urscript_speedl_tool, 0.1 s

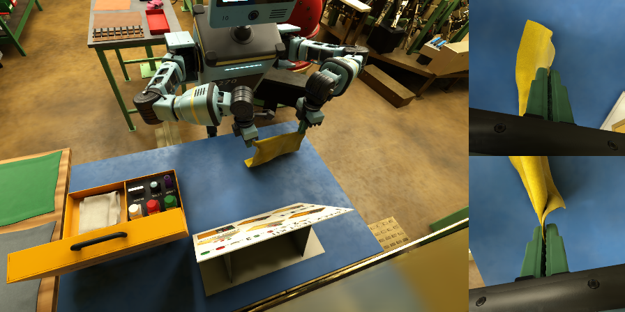R 91 650 556, 20 98 5, 32 -1 -95, 2. L 305 643 630, 1 100 0, 33 0 -94, 2. Base. Camera 812, 5 80 60, 100 -6 0

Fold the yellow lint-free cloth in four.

speedl(in_tool([0.019, -0.093, -0.079, 0.00, 0.00, 0.00]), a=5) # right
rq_move(243) # right
speedl(in_tool([0.004, -0.087, -0.092, 0.00, 0.00, 0.00]), a=5) # left
rq_move(253) # left
set_base([0.000, 0.000, 0.00])
